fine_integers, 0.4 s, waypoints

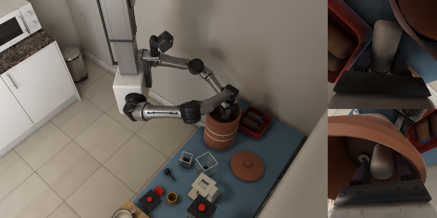R 612 -119 985, 0 0 -100, 86 52 0, 58. L 682 -7 733, 25 -22 -94, -96 9 -28, 49. Base. Camera 360 -1265 2432, -8 62 -78, 100 7 -5
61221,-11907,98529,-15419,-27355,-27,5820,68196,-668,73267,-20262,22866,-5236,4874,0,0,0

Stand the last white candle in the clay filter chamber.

61221,-11907,102529,-15415,-27358,-25,5820,68123,329,76267,-20215,22874,-5237,3902,-12,0,4
